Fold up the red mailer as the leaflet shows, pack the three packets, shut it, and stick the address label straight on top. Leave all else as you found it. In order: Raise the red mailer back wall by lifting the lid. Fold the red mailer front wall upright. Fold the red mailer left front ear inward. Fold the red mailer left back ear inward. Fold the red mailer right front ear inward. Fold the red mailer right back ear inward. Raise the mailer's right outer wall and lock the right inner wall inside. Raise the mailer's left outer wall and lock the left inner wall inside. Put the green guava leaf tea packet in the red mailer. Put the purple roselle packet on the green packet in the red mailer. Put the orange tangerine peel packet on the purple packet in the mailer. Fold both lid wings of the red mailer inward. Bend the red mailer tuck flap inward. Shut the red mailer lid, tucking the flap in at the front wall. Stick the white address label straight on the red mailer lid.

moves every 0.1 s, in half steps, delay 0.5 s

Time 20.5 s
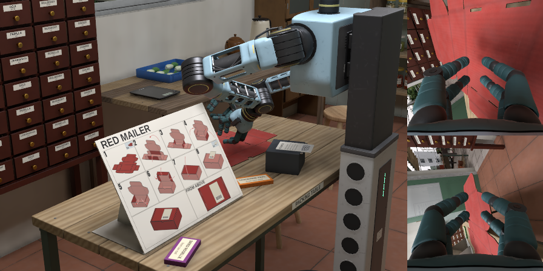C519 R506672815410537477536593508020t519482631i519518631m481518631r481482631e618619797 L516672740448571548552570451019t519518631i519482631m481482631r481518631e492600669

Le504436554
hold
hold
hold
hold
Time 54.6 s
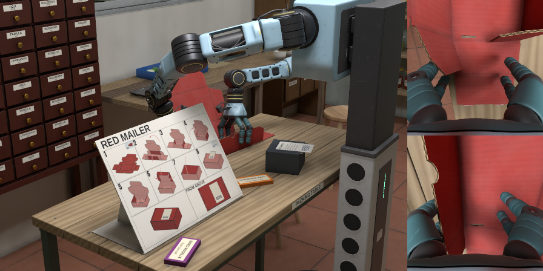C519 R524677745498596473432518571080t518452630i519548631m481548631r481452631e597614783 L475675717526594521570496429095t518555631i519443631m481446631r481555631e486579650

Rt500502500 L523510542t501500500
L492504500503500495500i500499500
Rm500515498 L471502473503500497500i500498500
Rm500514498 L455502455503500497500m500498500
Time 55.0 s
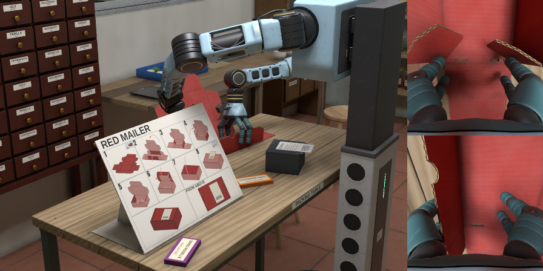C519 R524677745498596473432519571080t519452631i519548631m481548631r481452631e597615783 L486676724529593523570496429092t518555631i519446631m481446631r481555631e486579652

Rm500513498 L450500450503500497500
Rm500512498 L447500447503500497500t500501499i500498499
L450498450502502498500t500500499
Rm500511499 L462490460503514505500t500493501i500510501m500511501r500489501
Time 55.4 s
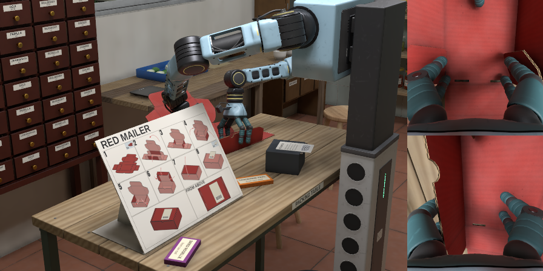C519 R524677745498596473432518571079t519453631i519548631m481551631r481452631e597614783 L489677729533590526570495429091t519554631i519447632m481446631r481555631e487583656

Rt499500500 L480480473505526513500t500486501i500522501m500522501r500478501
Rm500510499 L492472482506536520500t500497500i500504500m500503499r500497499e492468480
L498470483505540524500t500495500i500505500m500504500r500496500
Rm500509499 L499470485505542524500t500502500i500495499m500495499r500505499
